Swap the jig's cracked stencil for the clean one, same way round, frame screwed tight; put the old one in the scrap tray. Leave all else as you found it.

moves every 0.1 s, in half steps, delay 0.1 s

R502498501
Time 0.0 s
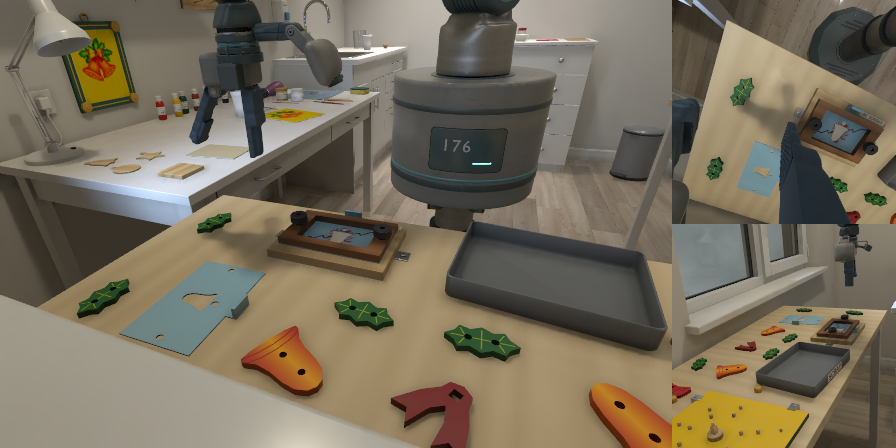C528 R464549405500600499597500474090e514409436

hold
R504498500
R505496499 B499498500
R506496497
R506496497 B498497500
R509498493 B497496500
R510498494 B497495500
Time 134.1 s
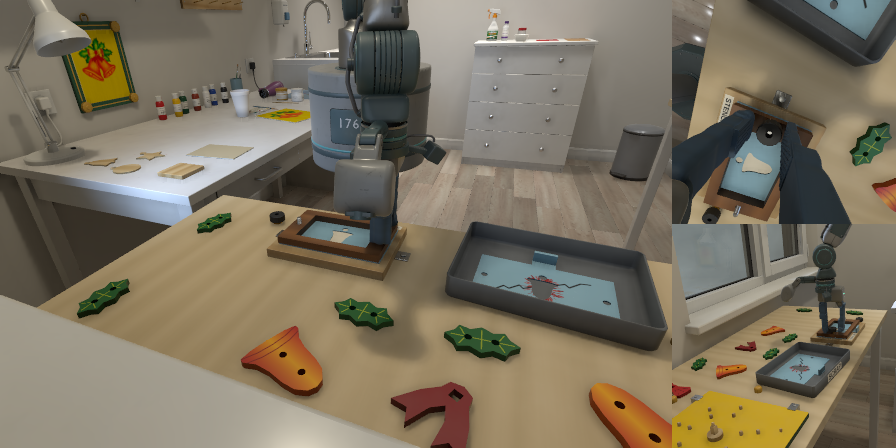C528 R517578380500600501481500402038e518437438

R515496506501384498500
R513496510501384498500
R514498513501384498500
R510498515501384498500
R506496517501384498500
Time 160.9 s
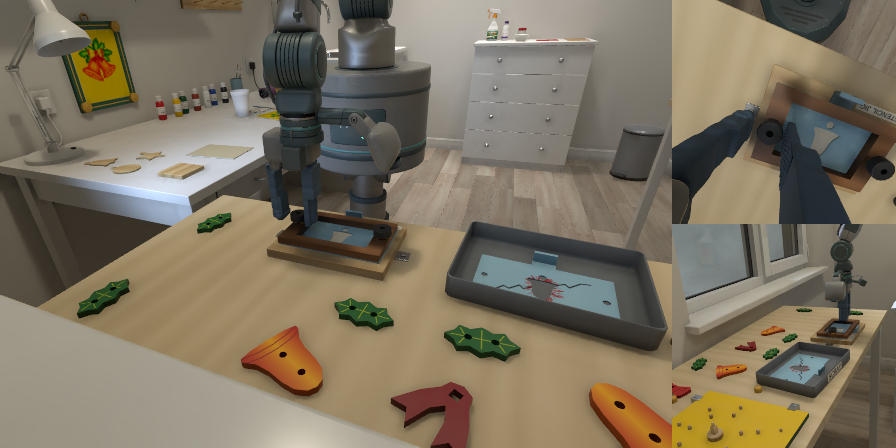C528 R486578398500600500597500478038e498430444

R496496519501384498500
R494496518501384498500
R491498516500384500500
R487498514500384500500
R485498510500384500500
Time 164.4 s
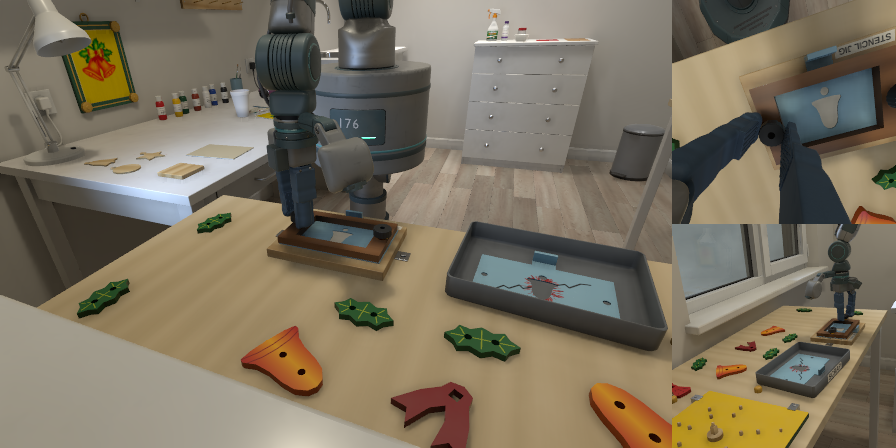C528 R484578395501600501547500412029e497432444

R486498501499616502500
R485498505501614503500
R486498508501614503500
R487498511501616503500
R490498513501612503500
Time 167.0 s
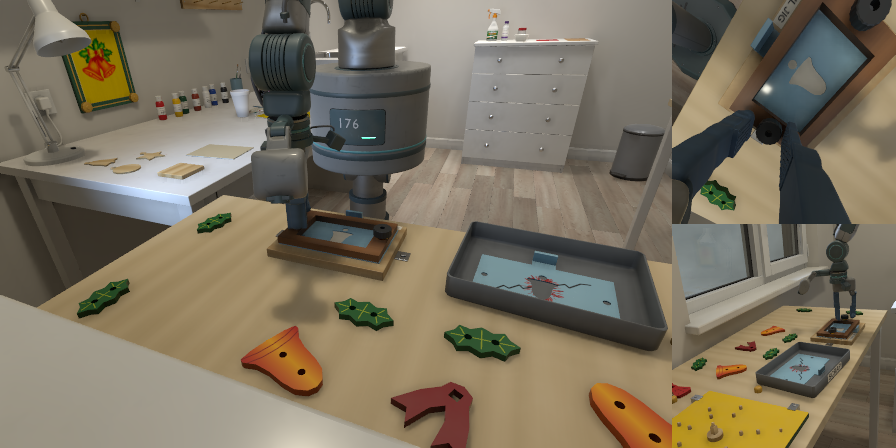C528 R482578394500600501498501400038e496432443

R515496511501384498500
R514498513501384498500
R510498515501384498500
R508498518501384498500
R503498518500384500500
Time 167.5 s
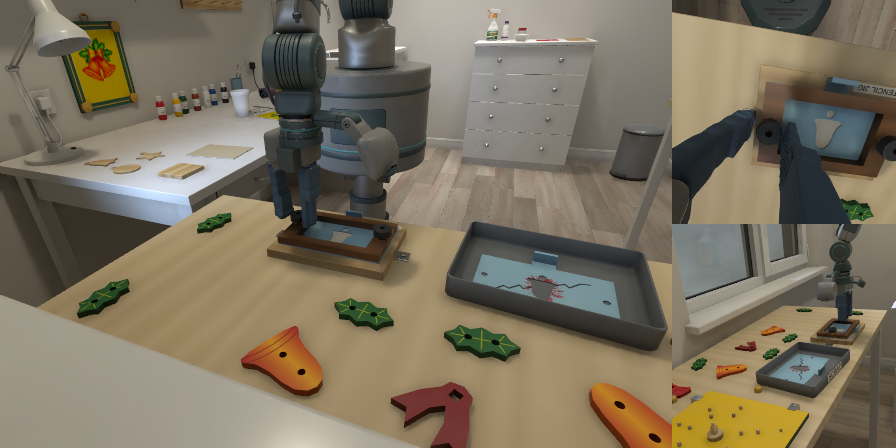C528 R486578396500600500586500449038e498431444

R501498519500384500500
R496496519501384498500
R493496519501384498500
R489498515501384498500
R488498512500384500500
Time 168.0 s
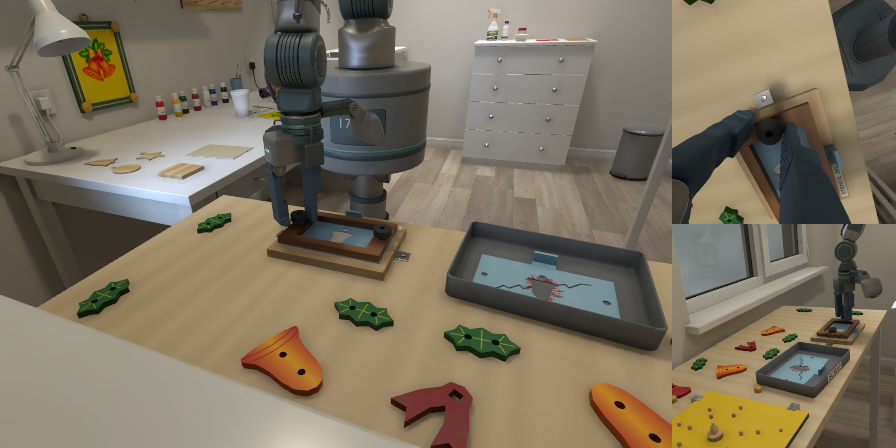C528 R486578401500600500581500558038e497429445

R485498510500384500500
R484498507500384500500
R484498504500384500500
R484498500500388500500
R487498499500408500500
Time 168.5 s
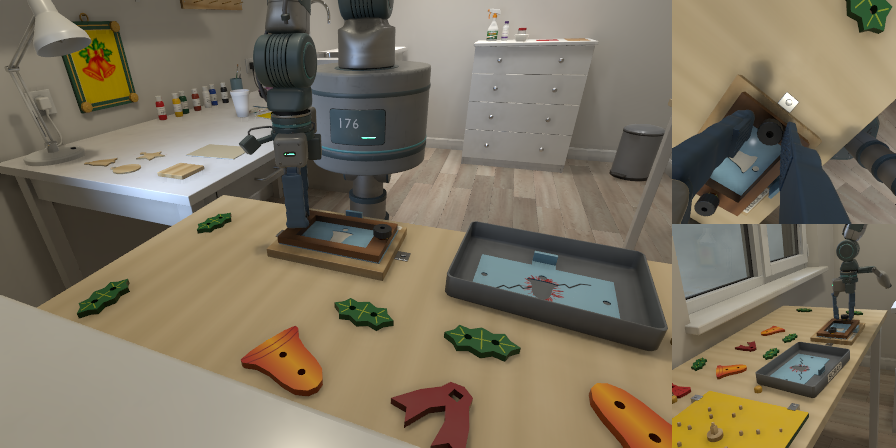C528 R482578403500600500500500600038e494429446

R492498498502432501494
R498496496499464502500
R502496497499488502487
R503498499
hold
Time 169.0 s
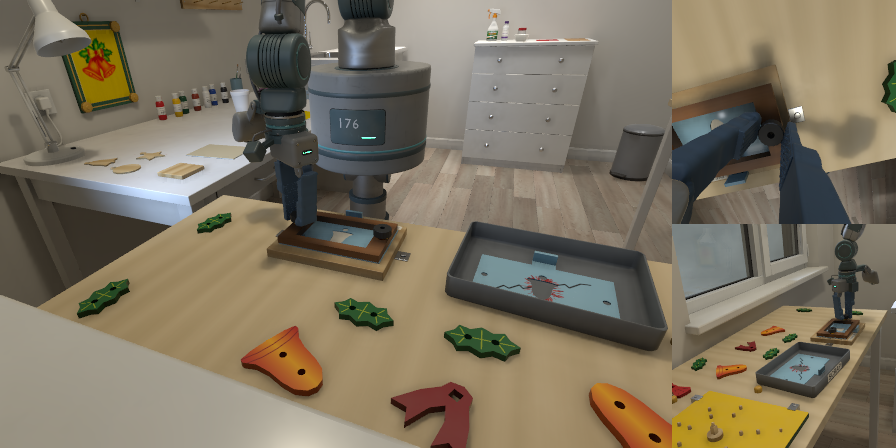C528 R480578401500600500441500581029e494430446

hold
R502498501500504500500
R505498503500524500500
R507498504500548500500
R511498504500580500500
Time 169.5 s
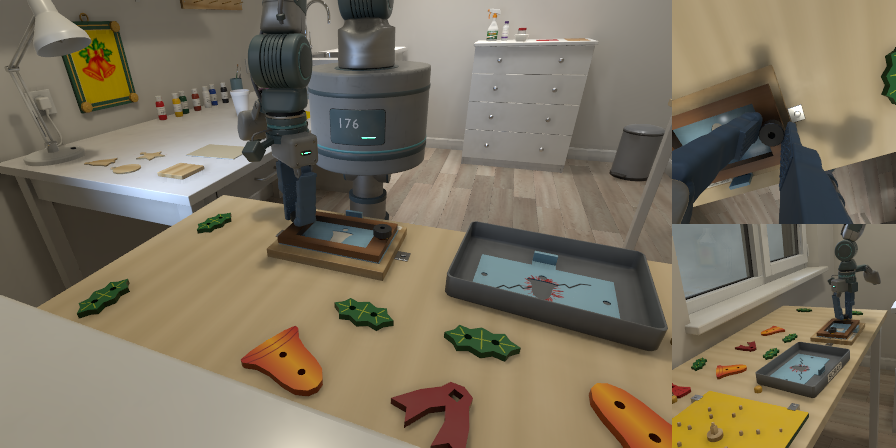C528 R480578402500600500447500585029e494430446

R514498504500602500500
R516498500500614500500
R517498498500616500500
R515498495498616499500
R514498492498616499500
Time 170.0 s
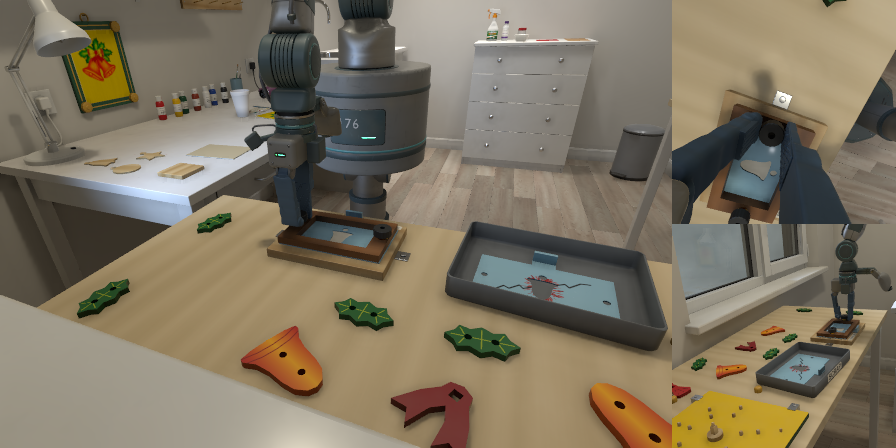C528 R483578402499600501533500594029e496429445

R512498488498616499500
R510498487497616501500
R506498485497616501500
R504498486497616501500
R499498486497616501500
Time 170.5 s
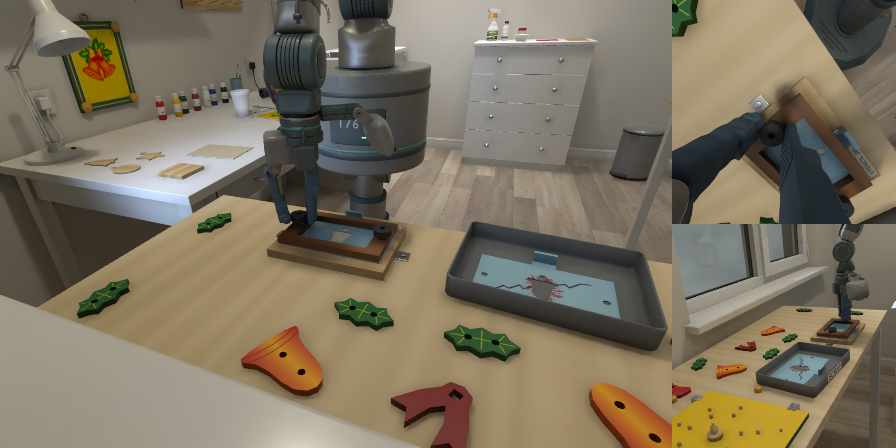C528 R486578399500600501600500508029e498430444

R496498486497616501500
R494498487497614501500
R490498489499614502500
R489498491498616503500
R487498495498616503500
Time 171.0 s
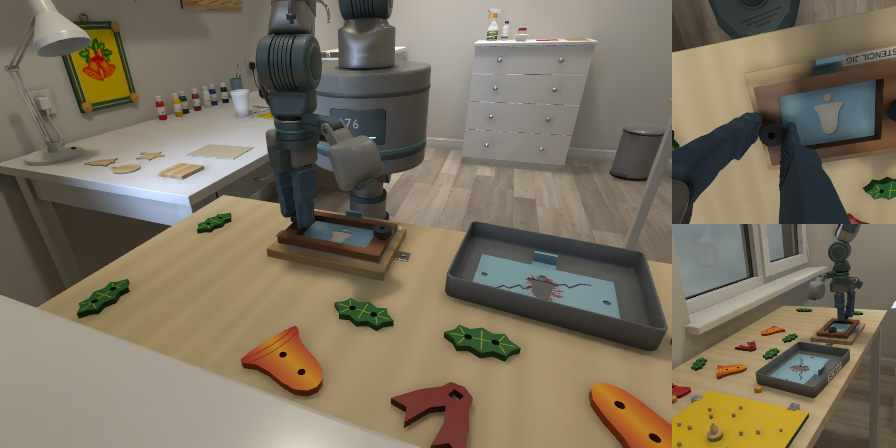C528 R484578396501600501556501417029e497432444

R485498498499616502500
R486498501499616502500
R486498504499616502500
R487498506501616503500
R488498509501616503500
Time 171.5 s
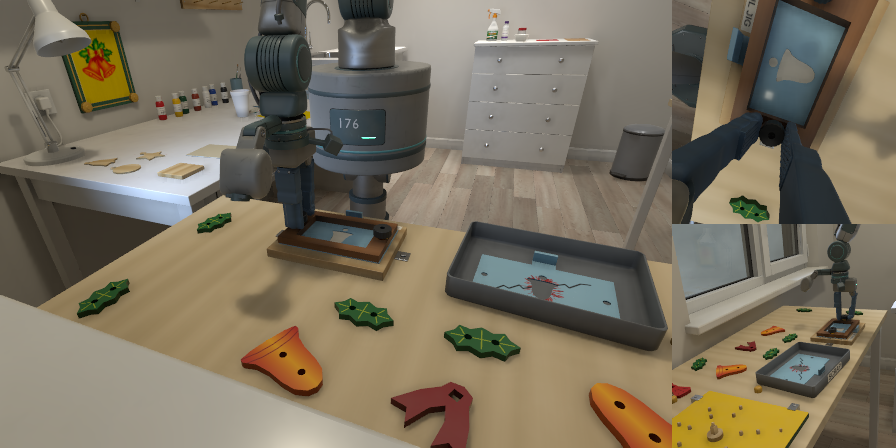C528 R481578395501600500465500406028e495432444

R490498513501612503500
R493498512501592503500
R497498510501568503500
R499496506502536501500
hold
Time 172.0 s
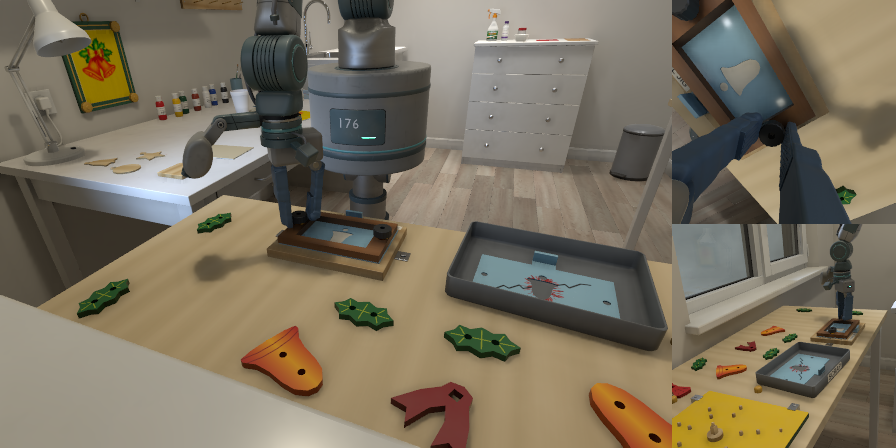C528 R479578397500600500404500471028e493432445

R501496503500502500500
hold
hold
R501496503500500500510
hold
hold
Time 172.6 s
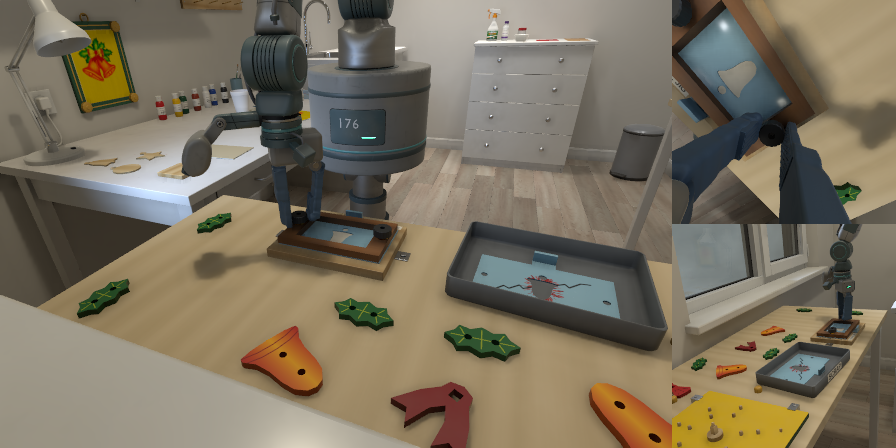C528 R479578397500600500404500473028e493432445

R501498503
R500498500500496500500
R499498497500476500500
R500498493500450500500
R503498490500420500500
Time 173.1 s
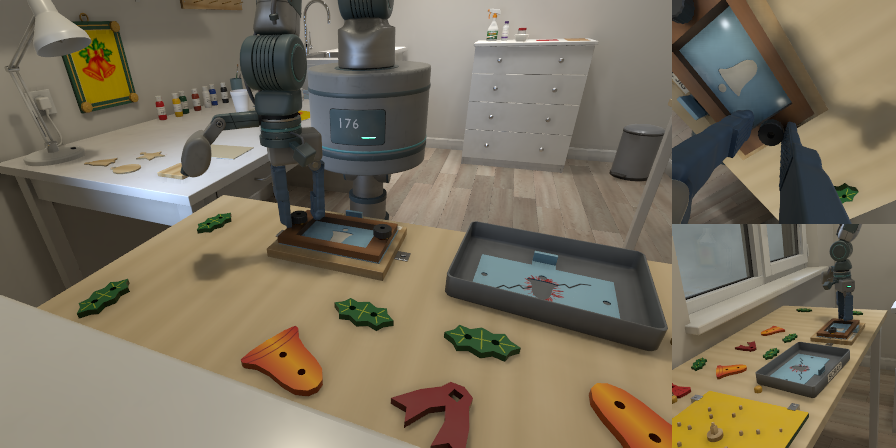C528 R479578397500600500406500467038e493432445

R509498489500398500500
R513498489498386499500
R516498493498384499500
R518496497500384500500
R519496499501384498500
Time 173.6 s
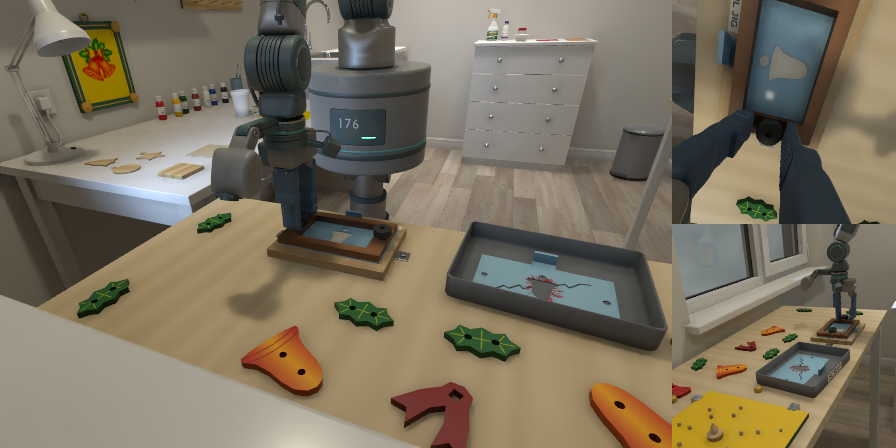C528 R481578394500600500466500406038e495433444

R517498503501384498500
R515498506499384497500
R515496511499384497500
R514496513500384500500
R511498516500384500500
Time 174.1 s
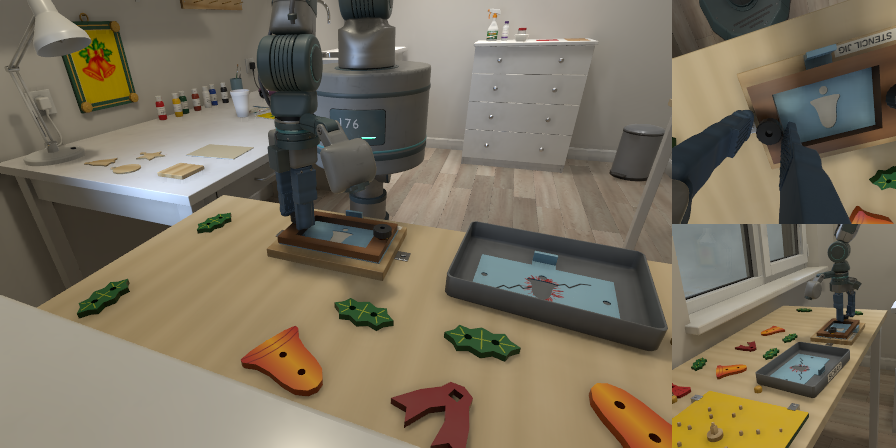C528 R485578395500600500557500418038e497432443

R508498518501384498500
R502498520501384498500
R501498519501384498500
R497498517501384498500
R494498518500384500500
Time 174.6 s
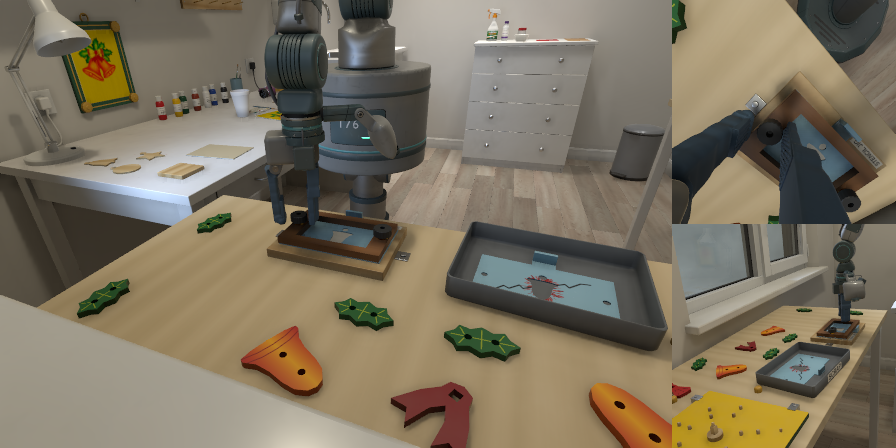C528 R486578399500600500598500520038e498430445

R490498517500384500500
R487496514500384500500
R485498510502384501500
R484498507502384501500
R485498503500384500500
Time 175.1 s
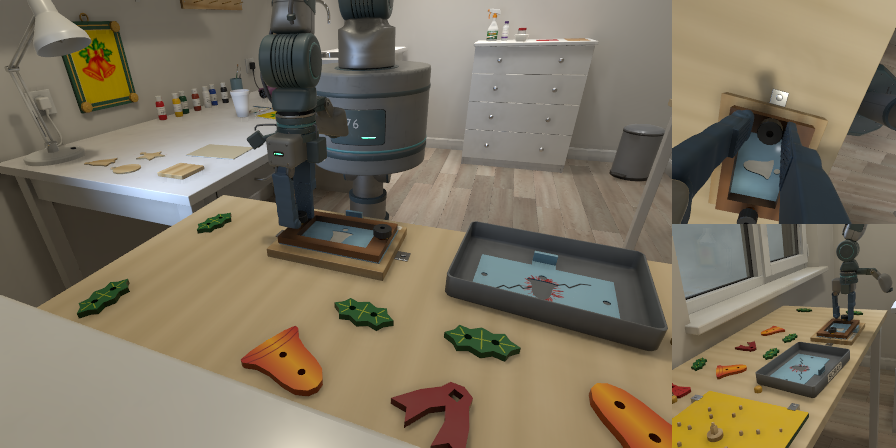C528 R484578402500600500531500595038e496429446

R484498500500388500500
R487498499500406500500
R492498498500432500493
R498496496500464500500
R502496497500488500462
